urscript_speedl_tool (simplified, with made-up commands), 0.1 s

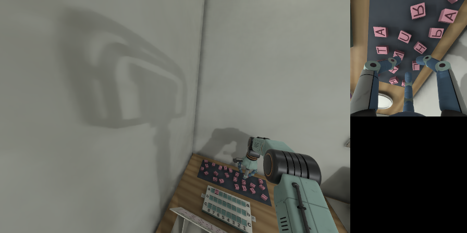R 465 687 531, 0 100 -1, 57 1 82, 38, tips 0 -27 147, 23 13 146, -24 13 146. Base. Camera 742, 0 44 90, 100 0 0

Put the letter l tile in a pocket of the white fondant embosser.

speedl(in_tool([-0.059, 0.089, 0.042, 0.02, -0.03, -0.16]), a=5)
rq_move(186)
set_thumb([0.000, 0.000, 0.000])
set_index([0.000, 0.000, 0.000])
set_middle([0.000, 0.000, 0.000])
set_base([0.000, 0.000, 0.00])
